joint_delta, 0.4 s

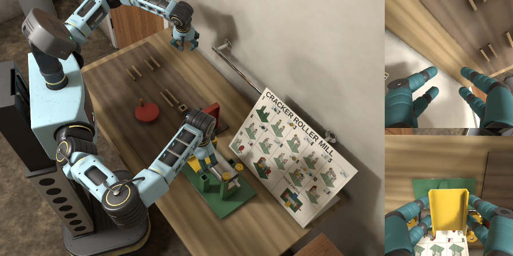R joints 133 63 -124 110 -70 88 111, 437 -283 1037, 1 3 -100, -35 94 2, 50, tips 19 -33 131, 19 33 131, -19 33 131, -19 -33 131. L joints 113 42 -106 92 -91 98 -156, 534 260 1043, 13 31 -94, -92 38 0, 35, tips 19 25 131, 19 -25 131, -19 -25 131, -19 25 131. Torso joints 675. Base. Camera 251 -876 2119, 15 55 -82, 96 -27 -1

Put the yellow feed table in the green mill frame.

R423548512521426471489485t500511498i500482496m500482496r500518496 L501500500501500501500499t500500500i500500499m500500500r500500500 B500500500
